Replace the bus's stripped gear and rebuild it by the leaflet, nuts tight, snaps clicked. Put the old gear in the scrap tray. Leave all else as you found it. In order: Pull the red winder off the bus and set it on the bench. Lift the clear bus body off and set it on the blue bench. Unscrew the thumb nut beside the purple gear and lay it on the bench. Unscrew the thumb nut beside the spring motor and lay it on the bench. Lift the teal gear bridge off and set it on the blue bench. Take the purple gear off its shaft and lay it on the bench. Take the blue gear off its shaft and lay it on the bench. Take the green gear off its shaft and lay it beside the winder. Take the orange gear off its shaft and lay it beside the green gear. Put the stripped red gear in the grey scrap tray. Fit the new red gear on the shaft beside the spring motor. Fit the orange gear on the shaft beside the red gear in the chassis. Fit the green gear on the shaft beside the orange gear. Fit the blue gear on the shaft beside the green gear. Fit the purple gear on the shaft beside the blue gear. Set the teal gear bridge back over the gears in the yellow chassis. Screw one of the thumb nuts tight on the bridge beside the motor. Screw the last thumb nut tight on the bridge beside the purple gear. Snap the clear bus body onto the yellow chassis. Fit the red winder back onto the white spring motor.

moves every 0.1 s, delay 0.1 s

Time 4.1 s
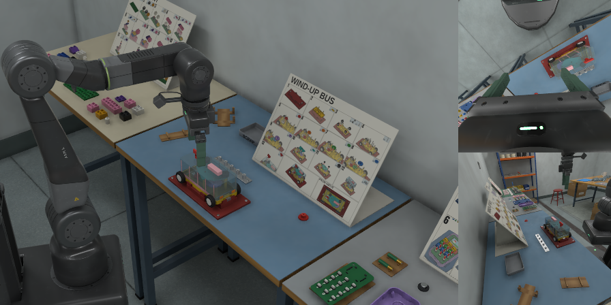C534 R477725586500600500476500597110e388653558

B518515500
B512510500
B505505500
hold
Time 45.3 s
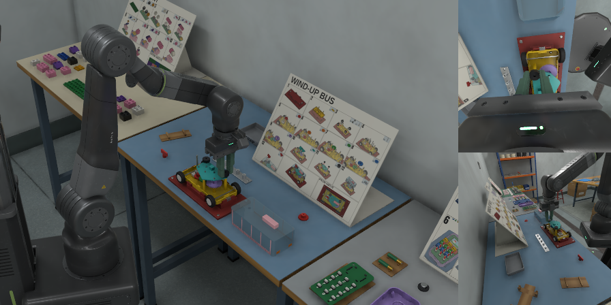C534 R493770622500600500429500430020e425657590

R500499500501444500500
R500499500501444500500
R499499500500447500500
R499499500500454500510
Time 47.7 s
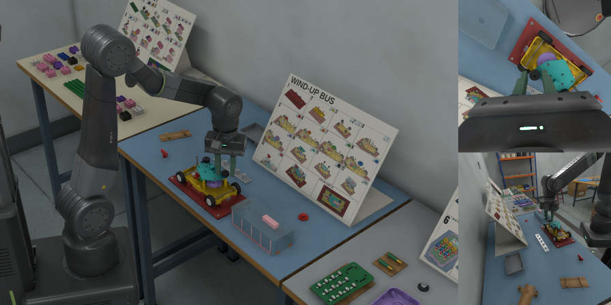C534 R493770622500600500404500528029e425657589

R499500500500556501500
R500500500500556501500
R500500499500557500500
R499499499500557500500
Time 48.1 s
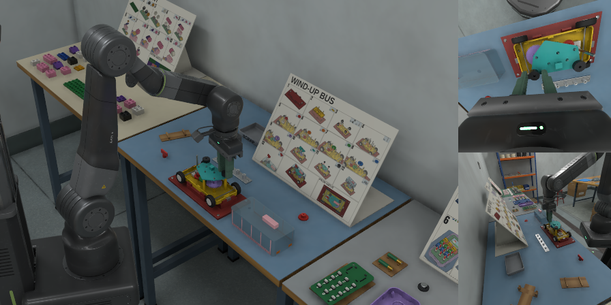C534 R493770622500600500456500590029e425657590

R499499499500556500500
R500499500500556500500
R500500500500556500500
R500500500500556500500
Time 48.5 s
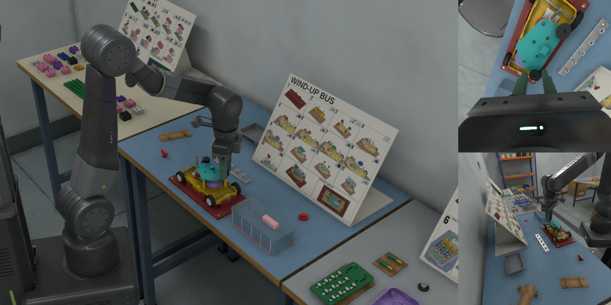C534 R493769622500600500537500593029e425657589

R499500499500556500500
R499500499501556500500
R499499499501555500500
R500499500500552500500
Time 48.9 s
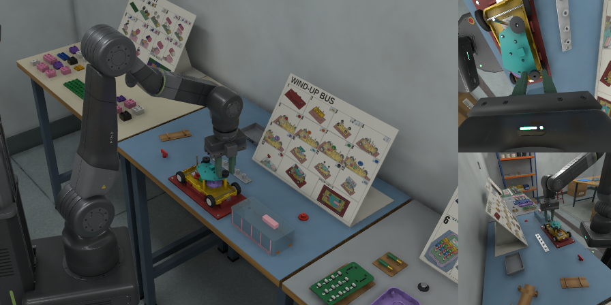C534 R493770622500600500589500546029e425657589

R500499500500546500471
R500500500500528500500
R499500499500511500500
hold
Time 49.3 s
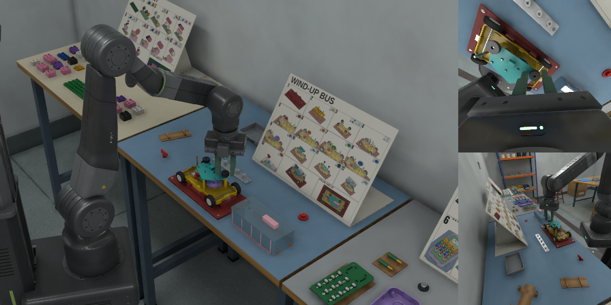C534 R493770622500600501599500483029e425657589

hold
hold
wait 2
R500499499500480500500
R500499499500460499500
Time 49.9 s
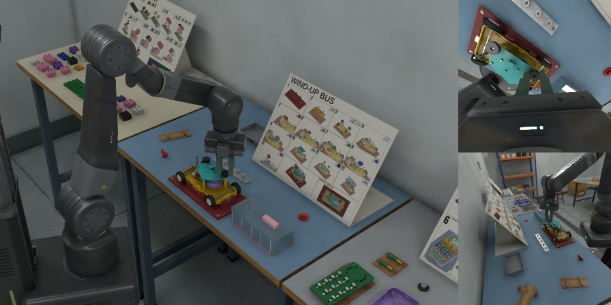C534 R493770622500600501599500486020e425657589

R500499499500450499500
R500499499500446500500
R500499499500444499500
R500499499500444499500
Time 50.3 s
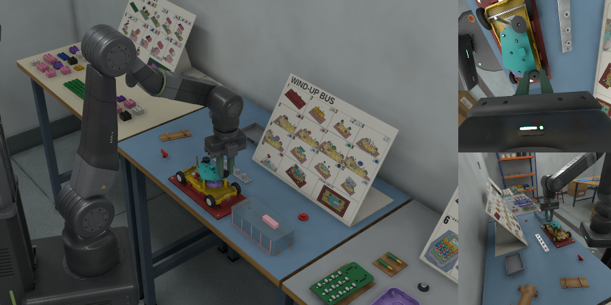C534 R493770622500600500582500557020e425657589

R500499499500444499500
R500499499500444499500
R500499500500444500500
R500499500500444500500
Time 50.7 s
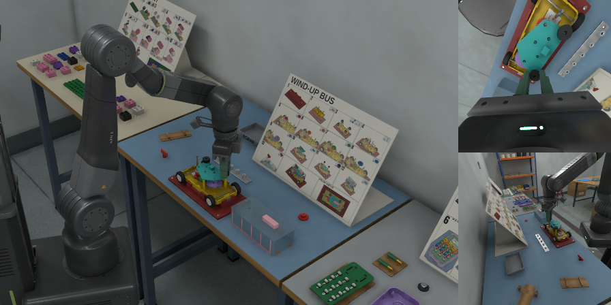C534 R493770622500600500514500599020e425657589

R500499500501444499500
R500499500501444499500
R500499500500444500500
R500499500500443500500
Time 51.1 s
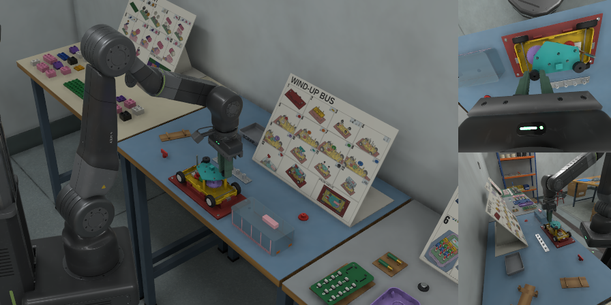C534 R493770622500600500436500577020e425657589

R500499500500443500500
R500499500500444500500
R500499500501444499500
R500499500501444499500
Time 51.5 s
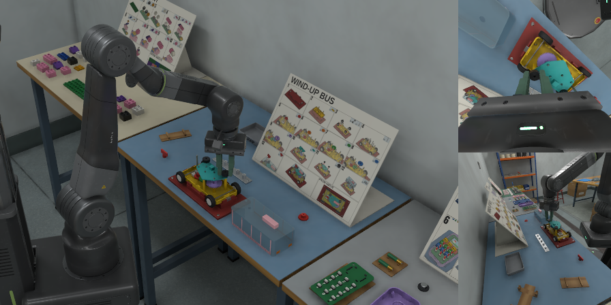C534 R493770622500600500400500505020e425657590

R499499500500444499500
R499499500500444499500
R499499500500444500500
R499499500500444500500
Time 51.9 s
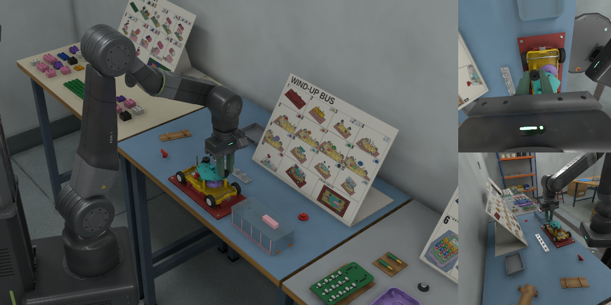C534 R493769622500600500429500430020e425657589

R499499500500444500500
R499499499501445500500
R499498499501448500500
R499496500500454500500
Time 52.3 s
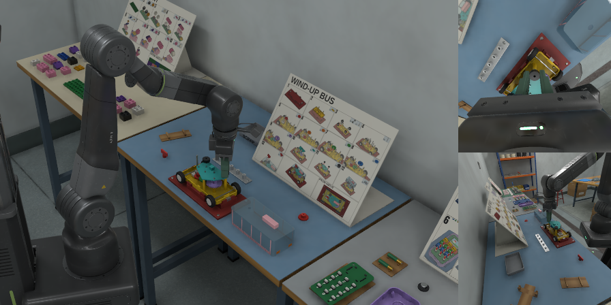C534 R493769622500600501502501400020e425657589

R499497500500471500500
hold
R500499499
R500499499
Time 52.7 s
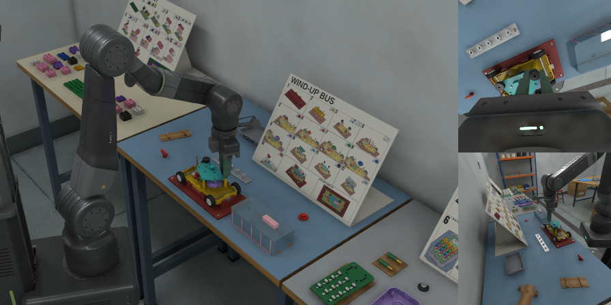C534 R493768622500600501536501407020e424657589

hold
hold
R499489499
R500479499499501500500
R505474496499508500500
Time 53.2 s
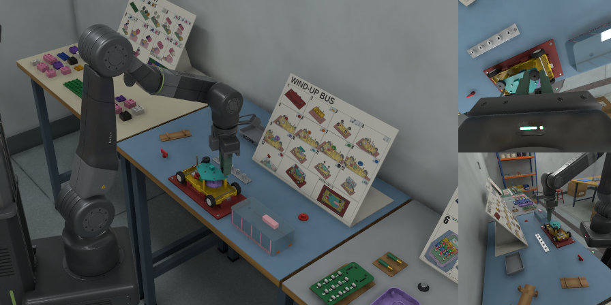C534 R493765622500600501536500407020e424656588

R511476492500518500500
R520484487500531500500
R526494483500542500500
R531500481500549500500
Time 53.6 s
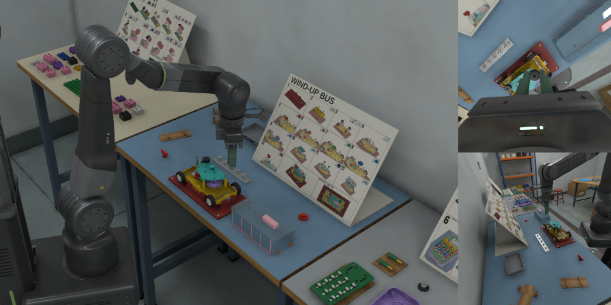C534 R499757618500600500503500400020e423656586

R533500479500553500500
R534500478500554500500
R535500478499554500500
R534500479499554500500
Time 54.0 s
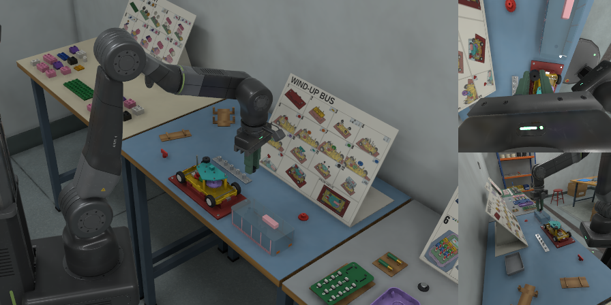C534 R514757609499600501432500427020e432658587

R533501479499554499500
R531510480500551499500
R528522482500545500500
R518538488500530500500
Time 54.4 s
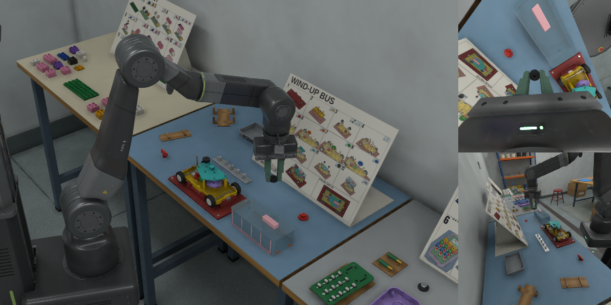C534 R528761601500600500400500495020e443662587

R508551494500515499500
R502553499500505499500
R500548500
R499533500
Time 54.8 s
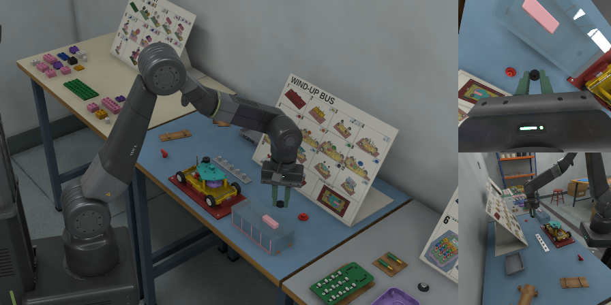C534 R532781599500600500401500516020e455669590

R498518500
R499507500
R499503500500500500510
R499501500500500500509
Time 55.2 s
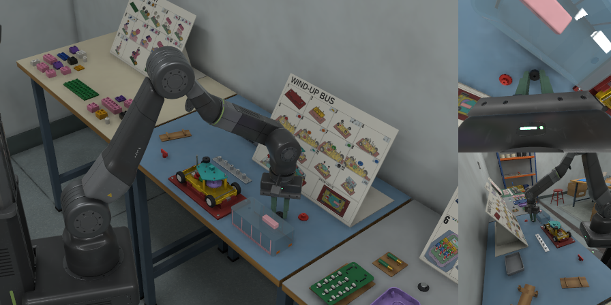C534 R532789599500600500401500516020e460672591

hold
hold
hold
hold
hold
